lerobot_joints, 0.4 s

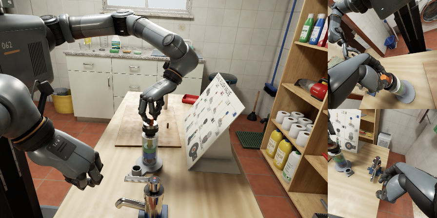R joints 60 121 -81 129 -75 33 -148, 409 -280 190, -16 36 -92, 97 -12 -21, 22, tips 17 28 124, 25 66 125, 6 66 125, -13 40 67. L joints 94 38 -86 77 142 -80 -91, 525 -6 200, -3 -3 -100, 76 64 -4, 12, tips 17 -33 123, 25 -62 125, 6 -61 124, -14 -42 56. Torso joints 667. Base. Camera 601 -622 520, -5 91 -42, 100 8 5
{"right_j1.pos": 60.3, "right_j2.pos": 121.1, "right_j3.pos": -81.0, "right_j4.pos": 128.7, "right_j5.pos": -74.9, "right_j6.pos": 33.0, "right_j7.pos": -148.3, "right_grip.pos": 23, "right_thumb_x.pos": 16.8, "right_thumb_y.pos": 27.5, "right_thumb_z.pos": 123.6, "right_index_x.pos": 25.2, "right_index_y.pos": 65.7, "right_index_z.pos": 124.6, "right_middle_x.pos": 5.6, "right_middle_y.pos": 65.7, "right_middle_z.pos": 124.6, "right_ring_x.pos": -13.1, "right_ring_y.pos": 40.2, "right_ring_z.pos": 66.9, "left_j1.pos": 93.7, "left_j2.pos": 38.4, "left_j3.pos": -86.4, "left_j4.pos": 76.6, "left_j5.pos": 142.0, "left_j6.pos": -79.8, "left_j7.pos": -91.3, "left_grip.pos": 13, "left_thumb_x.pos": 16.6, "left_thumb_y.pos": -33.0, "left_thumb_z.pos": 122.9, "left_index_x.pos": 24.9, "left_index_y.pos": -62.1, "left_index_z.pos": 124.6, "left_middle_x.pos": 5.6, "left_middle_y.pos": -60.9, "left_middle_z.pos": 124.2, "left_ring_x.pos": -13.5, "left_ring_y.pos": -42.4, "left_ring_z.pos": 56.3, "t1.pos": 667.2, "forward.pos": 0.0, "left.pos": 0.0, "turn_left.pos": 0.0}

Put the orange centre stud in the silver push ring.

{"right_j1.pos": 60.3, "right_j2.pos": 121.0, "right_j3.pos": -81.0, "right_j4.pos": 128.7, "right_j5.pos": -75.0, "right_j6.pos": 33.0, "right_j7.pos": -148.3, "right_grip.pos": 23, "right_thumb_x.pos": 16.8, "right_thumb_y.pos": 27.8, "right_thumb_z.pos": 124.0, "right_index_x.pos": 25.6, "right_index_y.pos": 66.6, "right_index_z.pos": 124.7, "right_middle_x.pos": 5.6, "right_middle_y.pos": 66.2, "right_middle_z.pos": 125.1, "right_ring_x.pos": -13.3, "right_ring_y.pos": 40.2, "right_ring_z.pos": 67.0, "left_j1.pos": 93.5, "left_j2.pos": 38.5, "left_j3.pos": -86.4, "left_j4.pos": 76.8, "left_j5.pos": 141.8, "left_j6.pos": -79.6, "left_j7.pos": -91.5, "left_grip.pos": 0, "left_thumb_x.pos": 17.1, "left_thumb_y.pos": -37.5, "left_thumb_z.pos": 121.4, "left_index_x.pos": 24.9, "left_index_y.pos": -59.1, "left_index_z.pos": 123.5, "left_middle_x.pos": 5.6, "left_middle_y.pos": -58.4, "left_middle_z.pos": 123.2, "left_ring_x.pos": -13.4, "left_ring_y.pos": -42.4, "left_ring_z.pos": 56.2, "t1.pos": 667.2, "forward.pos": 0.0, "left.pos": 0.0, "turn_left.pos": 0.0}
